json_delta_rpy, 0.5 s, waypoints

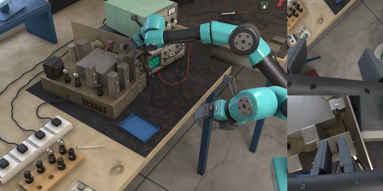R 791 -595 265, 52 -35 -78, -56 -83 0, 16. L 462 6 396, 51 -43 -75, -86 -21 -47, 94. Camera 560 804 1161, 11 -75 -65, -99 -12 -2

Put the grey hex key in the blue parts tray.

{"right": {"position": {"x": 13.8, "y": -7.8, "z": -22.8}, "rotation": {"roll": -0.5, "pitch": -0.1, "yaw": -0.1}}, "left": {"position": {"x": 0.1, "y": -0.1, "z": 0.0}}}
